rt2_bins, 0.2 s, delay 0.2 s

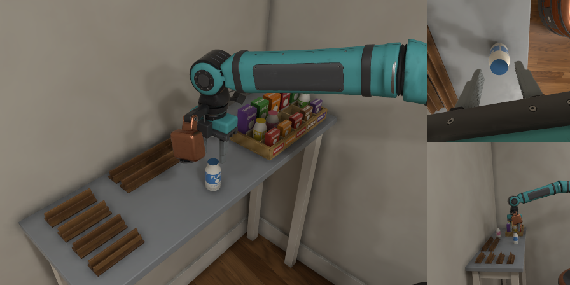R 562 332 111, 0 0 -100, -91 -42 0, 49. Camera -95 701 685, 71 -40 -58, -49 -87 0

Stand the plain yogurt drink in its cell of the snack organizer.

0 127 128 121 128 128 128 148
